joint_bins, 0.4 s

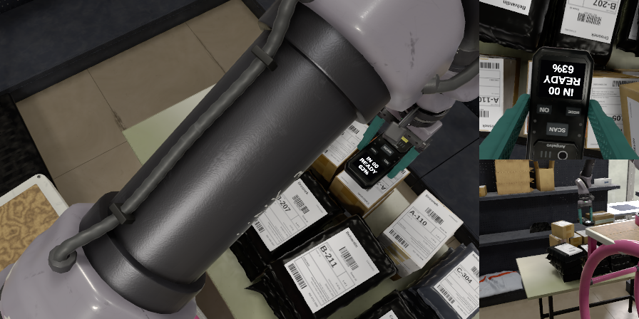R joints 0 54 0 93 -12 48 -12, 804 -98 243, -15 1 -99, 2 100 0, 64. Camera 380 -171 901, 31 32 -90, 76 -65 2

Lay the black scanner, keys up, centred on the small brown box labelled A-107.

130 151 128 115 131 117 129 171
